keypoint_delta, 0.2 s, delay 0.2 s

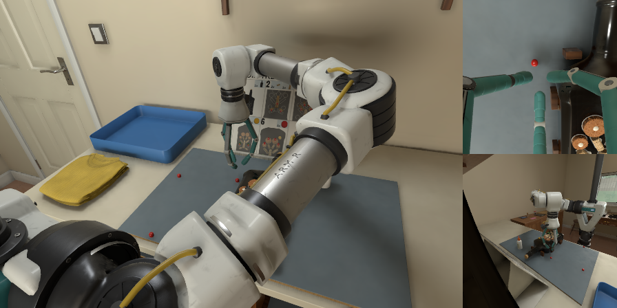R -17 484 681, 0 100 -2, 57 -1 -82, 22, tips 0 -18 199, 15 8 200, -15 9 199. Camera 576, -4 55 83, 100 7 0

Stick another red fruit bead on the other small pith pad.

R495528509495500506504501501i500500500m500500500
